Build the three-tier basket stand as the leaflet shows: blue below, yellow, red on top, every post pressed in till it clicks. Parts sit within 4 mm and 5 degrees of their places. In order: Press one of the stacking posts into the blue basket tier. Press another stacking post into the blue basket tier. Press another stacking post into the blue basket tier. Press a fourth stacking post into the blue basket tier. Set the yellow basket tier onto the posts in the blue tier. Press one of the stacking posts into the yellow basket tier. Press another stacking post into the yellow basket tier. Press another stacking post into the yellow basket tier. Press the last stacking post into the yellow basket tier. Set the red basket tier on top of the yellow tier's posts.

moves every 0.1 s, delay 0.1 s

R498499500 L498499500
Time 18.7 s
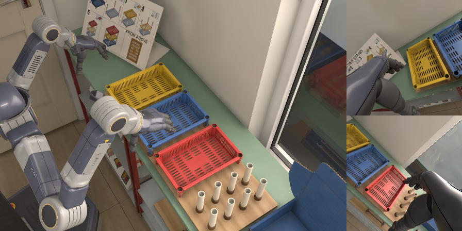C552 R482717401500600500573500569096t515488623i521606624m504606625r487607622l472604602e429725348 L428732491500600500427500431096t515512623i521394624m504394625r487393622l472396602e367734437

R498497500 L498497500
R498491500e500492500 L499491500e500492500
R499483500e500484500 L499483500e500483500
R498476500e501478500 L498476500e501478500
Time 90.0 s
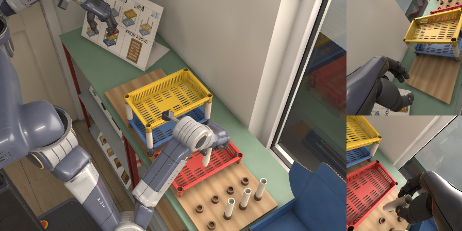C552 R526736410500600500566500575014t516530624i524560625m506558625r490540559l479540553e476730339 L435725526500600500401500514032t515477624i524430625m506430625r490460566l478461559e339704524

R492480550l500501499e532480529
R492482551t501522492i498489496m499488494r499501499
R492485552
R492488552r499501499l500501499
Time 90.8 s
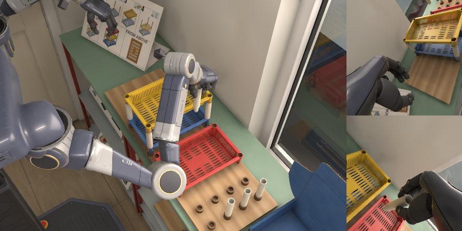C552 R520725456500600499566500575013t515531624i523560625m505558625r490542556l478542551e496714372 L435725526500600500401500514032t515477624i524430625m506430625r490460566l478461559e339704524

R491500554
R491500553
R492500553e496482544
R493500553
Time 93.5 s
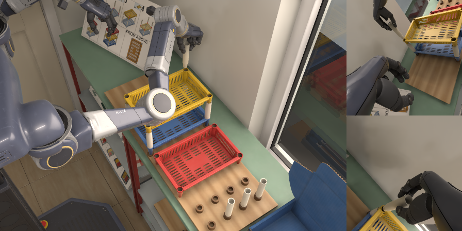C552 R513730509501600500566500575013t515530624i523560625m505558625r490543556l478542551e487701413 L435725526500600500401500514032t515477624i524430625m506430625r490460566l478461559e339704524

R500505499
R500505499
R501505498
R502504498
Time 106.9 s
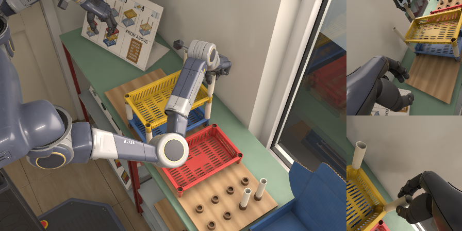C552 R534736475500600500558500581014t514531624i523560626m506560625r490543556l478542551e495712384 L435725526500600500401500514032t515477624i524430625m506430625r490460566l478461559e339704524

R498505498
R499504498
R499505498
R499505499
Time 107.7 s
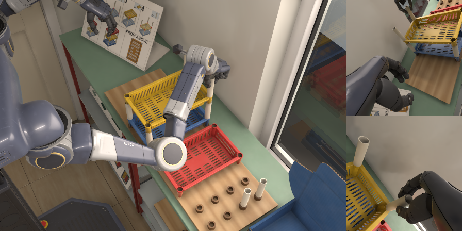C552 R533739475500600501558499581014t514531624i523560626m506560624r490543556l478542551e494714383 L435725526500600500401500514032t515477624i524430625m506430625r490460566l478461559e339704524

R501511498t504522492m500492496
R500513498i498488495
R500500499
Rt503522492i499489496
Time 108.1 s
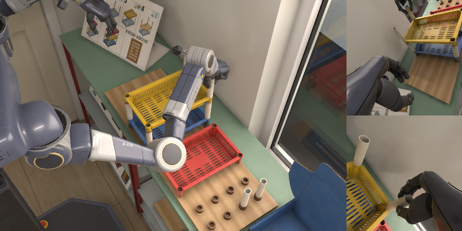C552 R533740475501600501558499581013t515531624i523559625m506560624r490543556l478542551e495713383 L434725526500600500401500514032t515477624i524430625m506430625r490460566l478461559e339704524

R501500499500500500500
hold
R498500498
hold
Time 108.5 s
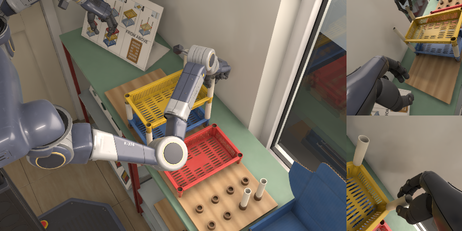C552 R534740475500600500558500581013t515531624i525559625m506560624r490543556l478542551e495714383 L435725526500600500401500514032t515477624i524430625m506430625r490460566l478461559e339704524

Rt502519494i497490497m499492498
Rt501511497i498494498m500496499
R499499498t500502500i500499500m500499500
Rt500499500i501501500m500501500
R499499498t500498500i501502500m500503500
R499498499t500497499i500504499m500504499
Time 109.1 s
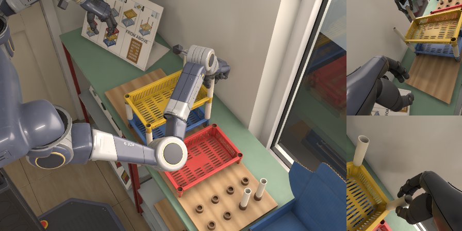C552 R534740475500600500558500581017t515529624i525561626m506562624r490543556l478542551e495714383 L435725526500600500401500514032t515477624i524430625m506430625r490460566l478461559e339704524

R500495499t500494500i500508500m500507500r500499501l500499501
R500489499t500492500i499512500m500510501r500497503l500500503
R499478498i499509500r500498506l501498505
R501470492500501500500i499505500r500499504l500499503
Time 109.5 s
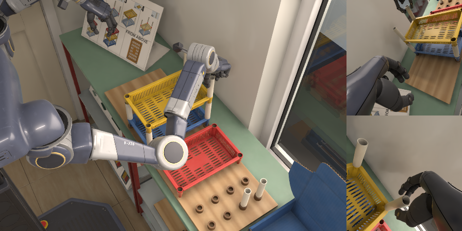C552 R534735475500600500558500581035t515522624i524572625m506571625r490540559l478541554e495711383 L435725526500600500401500514032t515477624i524430625m506430625r490460566l478461559e339704524

R506470477r500500503l501497504
R510478462500501500500r500500502l500499504e505494476
R513491453500501500500l501499503e502502468
R514502449500502500500r500500502e498509466
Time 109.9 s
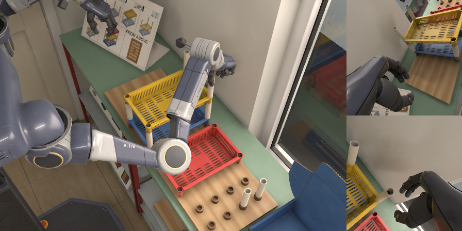C552 R538726461501600500560500580038t515520624i524573625m506573625r490540563l478539559e497709374 L435725526500600500401500514032t515477624i524430625m506430625r490460566l478461559e339704524

R515508448r500500502l500500501
R514511449500501501500r500500502
R513514450500501501500r500500502
R513517451499501500500
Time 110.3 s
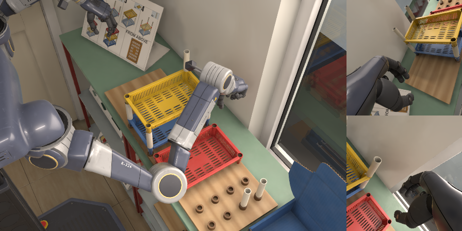C552 R544731439500600500561500579038t515520624i524573625m506573625r490540565l478539560e493716359 L435725526500600500401500514032t515477624i524430625m506430625r490460566l478461559e339704524

R513520452499501500500e486513472
R513522453500502500500e485513474
R513524454e483514478
R512525455500501500500e483513481
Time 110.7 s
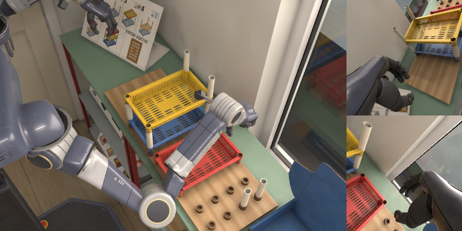C552 R550740418500600500563500578038t515520624i524573625m506573625r490540566l478539560e486723347 L435725526500600500401500514032t515477624i524430625m506430625r490460566l478461559e339704524

R512525455500501500500
R512525455500502500500
R513524455
R512526457499501500500
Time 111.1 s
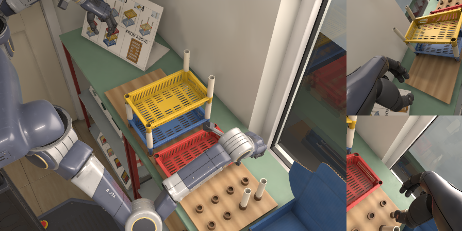C552 R556751399500600500565500576038t515520624i524573625m506573625r490540566l478539560e479728341 L435725526500600500401500514032t515477624i524430625m506430625r490460566l478461559e339704524

R510530462499501500500
R507532471e490507495
R503528484500501500500e492507498
R501520495e495506501
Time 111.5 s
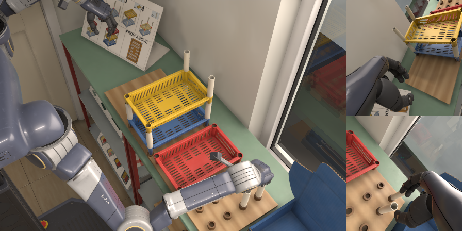C552 R559765386500600500566500576038t515520624i524573625m506573625r490540566l478539560e474731339 L435725525500600500401500514032t515477624i524430625m506430625r490460566l478461559e339704524

R499509500
hold
R499499500
hold
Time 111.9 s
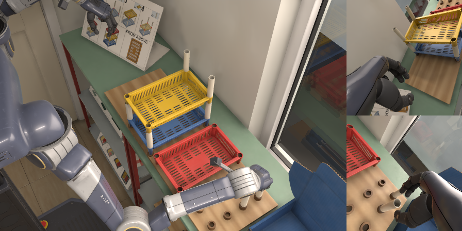C552 R559767386500600500566500575038t515520624i524573625m506573625r490540566l478539560e474732339 L435725526500600500401500514032t515477624i524430625m506430625r490460566l478461559e339704524

R499501499t500505500i500495500m500495500
R499506500
R499513500i500495500m500495500
R499520500t500504500i500495500m500495500
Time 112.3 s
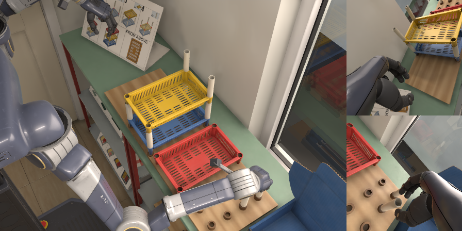C552 R559770386500600500566500575029t515525624i524569625m506568625r490540566l478539560e473733340 L435725526500600500401500514032t515477624i524430625m506430625r490460566l478461559e339704524

R499523500t500503500i500495500m500495500
R499519500t500503500i500495500m500495500
R499512500t500504500i500495500m500495500
R499505500t500504500i500495500m500495500
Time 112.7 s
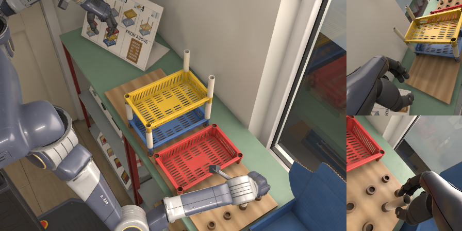C552 R559779386500600500566500575019t515528624i524563625m506562625r490540566l478539560e472735341 L435725526500600500401500514032t515477624i524430625m506430625r490460566l478461559e339704524

R499501499t500504500i500494500m500495500
Rt500502500i499498500m500499500
R499496499t501511497i499496498m500496498r500500499l501501499
R499487499500499500500t502520494i498492497m499493496r500500497l501501497
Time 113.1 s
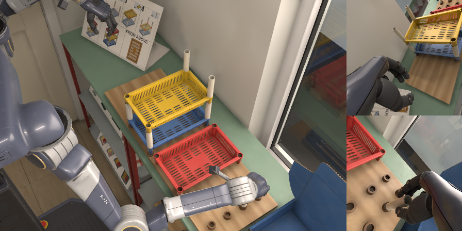C552 R559778386500600500566500575016t515529625i524560626m506560626r490540566l478539559e471735341 L435725526500600500401500514032t515477624i524430625m506430625r490460566l478461559e339704524

R499474500500498499500t503523492i498490496m499490495
R499460500500496499500i498489496r500500497e510485492
R495452503500495500500t502522492i498487495m500489495r500500497l500500498e513481491
R488450509500494501500l500500498
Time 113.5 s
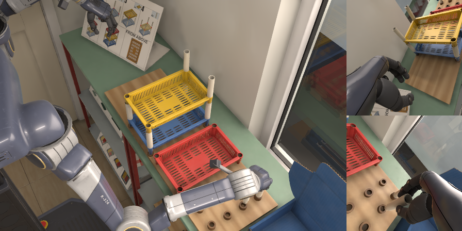C552 R559763387501600499562500579013t515531624i524561625m506559625r490540562l479540556e475730338 L435725526500600500401500514032t515477624i524430625m506430625r490460566l478461559e339704524

R479455517500494501500r500500497l500500498
R471464524500494500500r500500497l501501498
R466472529500494500500
R463476531501495501500i497488496r500501498l500501498e501500501
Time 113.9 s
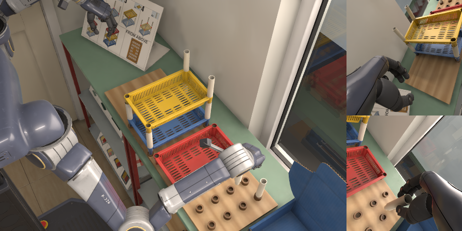C552 R547747397501600499554500584013t515531624i524560625m506559625r491540559l479540554e476729338 L435725526500600500401500514032t515477624i524430625m506430625r490460566l478461559e339704524

R462477532501495501500
R462477531500494500500
R462478532500494500500r499501499l500501498
R463478532500495501500
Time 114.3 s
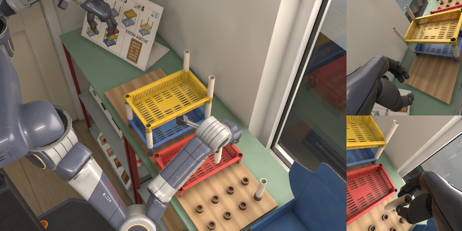C552 R531737411501600500547500588013t515531624i524561626m506559625r490541557l479541552e477728340 L435725526500600500401500514032t515477624i524430625m506430625r490460566l478461559e339704524

R463478532500495501500e513491510
R462479532500494500500i498487495r500501499e514490511
R460483532500494500500e514492515
R460486533501494501500e514493519
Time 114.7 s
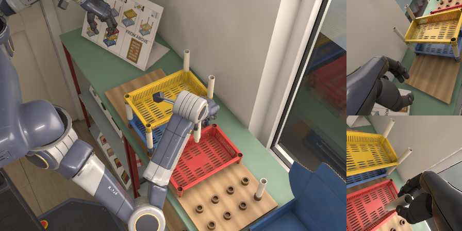C552 R515728425501600499540500592013t515531624i524560625m506559625r490542556l478542551e483725345 L435725526500600500401500514032t515477624i524430625m506430625r490460566l478461559e339704524

R460489533501495501500e514493522
R459492534500495500500e513494525
R459496534500494500500e512494528
R459498534500494500500e511495529
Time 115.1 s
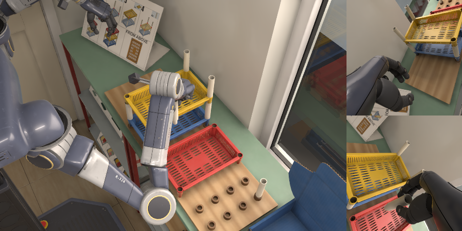C552 R497725441500600499532500595013t515531624i524560625m506559625r490542556l478542551e489722355 L435725526500600500401500514032t515477624i524430625m506430625r490460566l478461559e339704524

R459500534501495501500e509495532
R459500534501495500500e507494536
R459500534500494500500e506493538
R459500534500494500500e505491540
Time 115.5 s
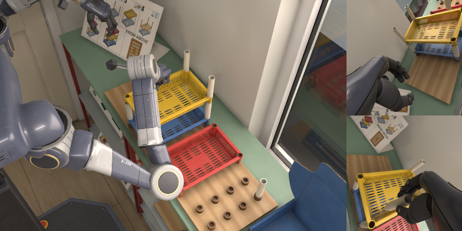C552 R479725456500600499524501597013t515531624i524560625m506559625r490542556l478542551e493719371 L435725526500600500401500514032t515477624i524430625m506430625r490460566l478461559e339704524

R459500534501495500500e502491540
R459500533501495500500
R464501530501495500500
R473506521500496500500
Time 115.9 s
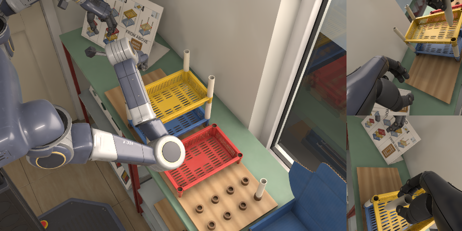C552 R462726471500600500516500599013t515531624i524560625m506559625r490542556l478542551e492715388 L435725526500600500401500514032t515477624i524430625m506430625r490460566l478461559e339704524

R483509512
R493508504
R499505499
R500503498
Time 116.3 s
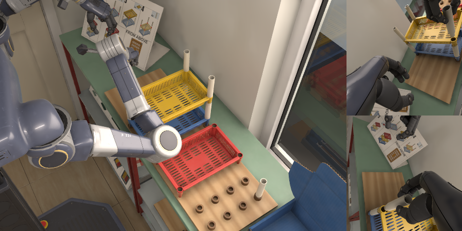C552 R458729475500600499515501599013t515531624i524560625m506559625r490542556l478542551e491716392 L435725526500600500401500514032t515477624i524430625m506430625r490460566l478461559e339704524

R500503498
hold
hold
hold
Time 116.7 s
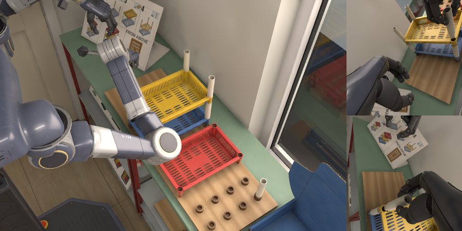C552 R458730475500600499515500599013t515531624i524560625m506559625r490542556l478542551e491717391 L435725526500600500401500514032t515477624i524430625m506430625r490460566l478461559e339704524

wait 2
R499502498
R498504498
R498504498
R499504498
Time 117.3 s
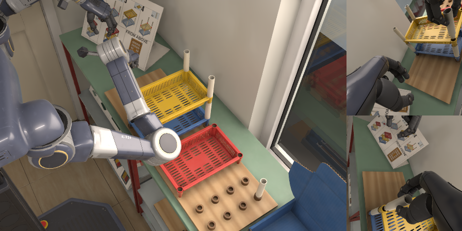C552 R458731475500600499515500599013t515531624i524560625m506559625r490542556l478542551e490718391 L435725526500600500401500514032t515477624i524430625m506430625r490460566l478461559e339704524

R500505498
R501505499
R502505500
R502504500
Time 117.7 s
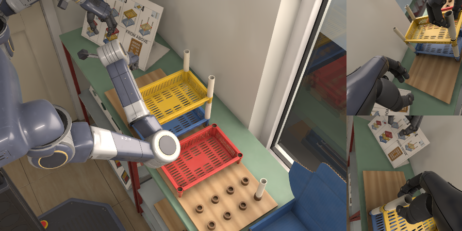C552 R458733475500600499515500599013t515531624i524560625m506559625r490542556l478542551e490720390 L435725526500600500401500514032t515477624i524430625m506430625r490460566l478461559e339704524

R500504499
R499505498
R499506497m500490496r500501500
R500505498e501502495
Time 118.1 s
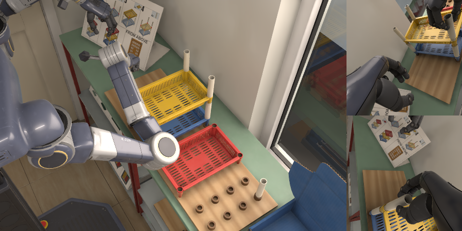C552 R458736475500600499515501599013t515531624i524560625m506559625r490542556l478542551e489721389 L435725526500600500401500514032t515477624i524430625m506430625r490460566l478461559e339704524

R501505498e501501496
R501505498e500502496
R500505498
R499505499
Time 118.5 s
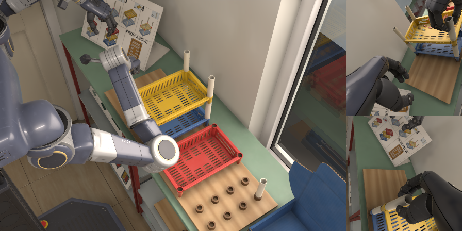C552 R458738475500600499515500599013t515531624i524560625m507560625r490543556l478542551e489722387 L435725526500600500401500514032t515477624i524430625m506430625r490460566l478461559e339704524

R499505499
R500505498
R500507498
R500509498
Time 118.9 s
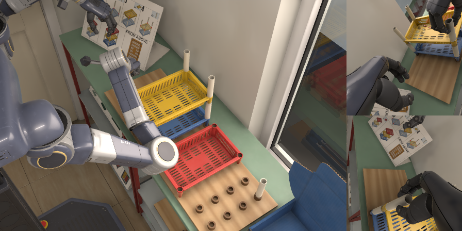C552 R458740475500600500515500599013t515531624i524560625m507559625r490543556l478542551e488723387 L435725526500600500401500514032t515477624i524430625m506430625r490460566l478461559e339704524

R500511498
R500499499500500500500
hold
hold
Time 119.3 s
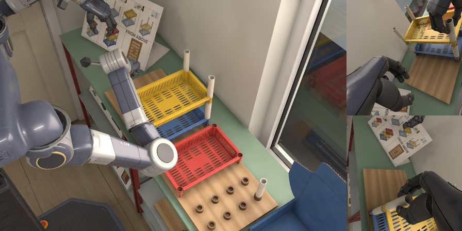C552 R458740475501600500515500599013t515531624i524560625m507559625r490543556l478542551e488723387 L435725526500600500401500514032t515477624i524430625m506430625r490460566l478461559e339704524

hold
hold
hold
Rt502515496i498492498m499493497
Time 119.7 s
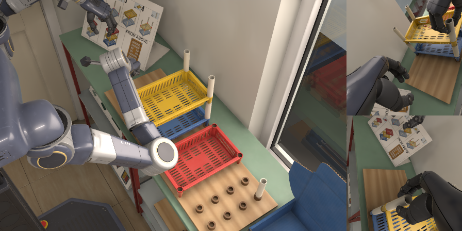C552 R458740475500600500515499599013t515531624i524560625m507559625r490543556l478542551e488723387 L435725526500600500401500514032t515477624i524430625m506430625r490460566l478461559e339704524

R500499498499500500500t500503499i500498499m500498499
R500498498t500499500i500501500m500501500
Rt500498500i500502500m500503500
R500496498t500497500i500504500m500504500
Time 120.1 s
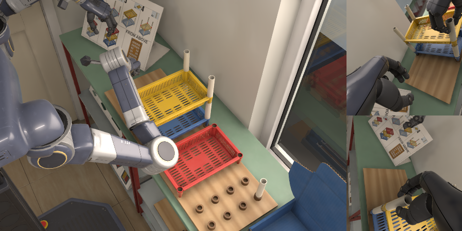C552 R458740475500600499515501599017t515529624i525561625m507561625r490543556l478542551e489723387 L435725526500600500401500514032t515477624i524430625m506430625r490460566l478461559e339704524

R500492498t500495500i500506500m500507500r500500501l500500501
R499481499501502500500t500491500i500511500m500512500r500498503l500498504
R502471497500503500500t500494500i499509500r500497504l500499503
R514470488500504500500m500506500r500499505l501498505
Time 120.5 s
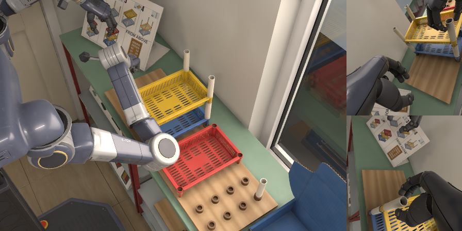C552 R459732474501600500517500598035t515521624i525571625m507572625r490541559l478540554e490719390 L435725526500600500401500514032t515477624i524430625m506430625r490460566l478461559e339704524

R528476479500506500500r500499503l500500503e510489483
R538486472500506500500r500500502l500500503e509496469
R543495468500505500500r500500502l500500502
R544499468500505501500m499500500r500500502
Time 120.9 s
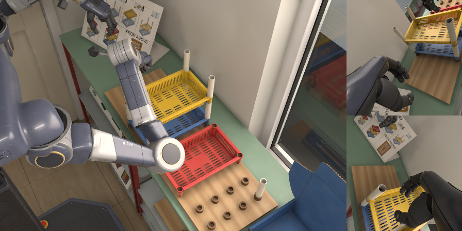C552 R474725464501600500525500597038t514521624i524573625m507573625r490540562l478540557e493717378 L435725526500600500401500514032t515477624i524430625m506430625r490460566l478461559e339704524

R543499469500505500500r500500502l500500501
R543500469500505500500r500500502l500500501
R543500469500505500500r500500502e496503468
R543500469500505500500e496500470
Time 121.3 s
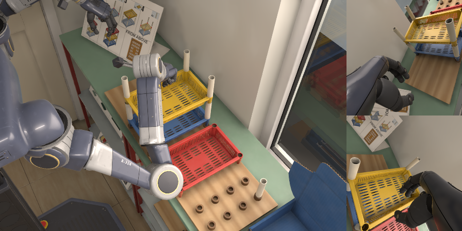C552 R493725451500600500533500595038t514521624i524573625m506574625r490540565l478540559e491720363 L435725526500600500401500514032t515477624i524430625m506430625r490460566l478461559e339704524

R544500468500506499500l501499501
R544502468500506499500
R543505469499505500500
R542508470500505500500
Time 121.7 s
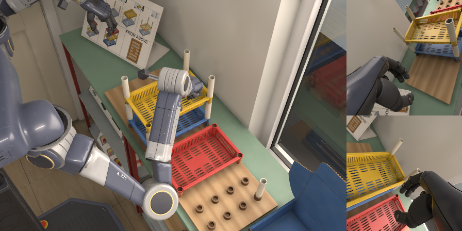C552 R513726437500600500540500591038t514521624i524573625m506574625r490540566l479539559e488722353 L435725526500600500401500514032t515477624i524430625m506430625r490460566l478461559e339704524

R542510470500505500500e493502483
R541513470500506500500e494501485
R541516471500506499500e494502488
R540519471500505499500
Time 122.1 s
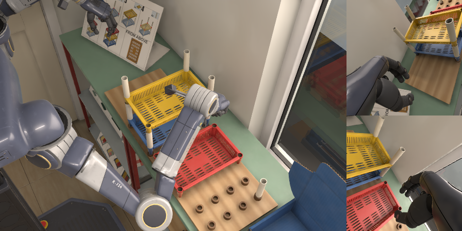C552 R529731426499600500547500588038t514521624i524573625m506574625r490540566l479539559e486722347 L435725526500600500401500514032t515477624i524430625m506430625r490460566l478461559e339704524

R539521472500505499500
R538523472500505500500
R538524473500505500500
R538524473500506499500
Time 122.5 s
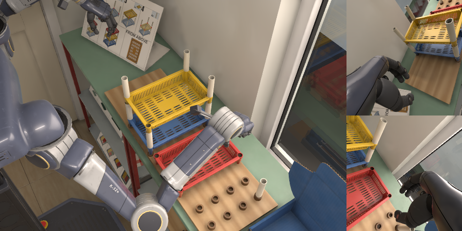C552 R549743412499600500554500584038t514521624i524573625m506574625r490540566l479539559e483724344 L435725526500600500401500514032t515477624i524430625m506430625r490460566l478461559e339704524

R538524472500506499500e502496499
R538524472499505499500
R537524473500505499500
R533528477500505499500
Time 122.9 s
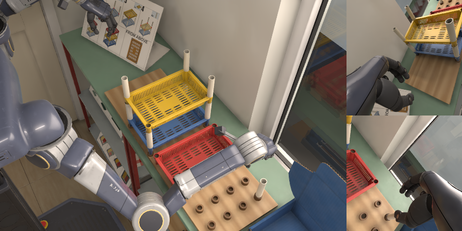C552 R566754400499600500561500579038t514521624i524573625m506574625r490540566l479539559e485722345 L435725526500600500401500514032t515477624i524430625m506430625r490460566l478461559e339704524

R527531481500505499500
R516528488500504499500
R505523496500503499500
R499512500
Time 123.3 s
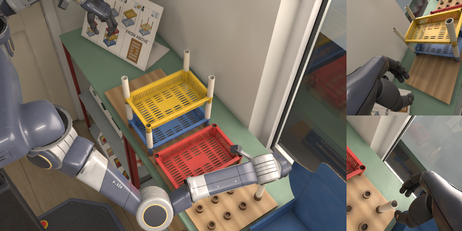C552 R574766395500600500566500576038t514521624i524573625m506574625r490540566l479539559e486723349 L435725526500600500401500514032t515477624i524430625m506430625r490460566l478461559e339704524

R498503500
R499499500
hold
hold
hold
